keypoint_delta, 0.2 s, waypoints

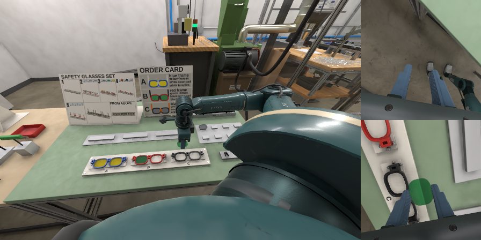R 10 461 352, -2 100 0, -9 0 100, 37. L -525 394 42, 0 100 0, 82 0 57, 32. Base. Head -40 42. Camera 525, 0 67 74, 100 0 0

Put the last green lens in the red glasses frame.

R451500479498501508498499496 L500499500499501500499501500 B500500500
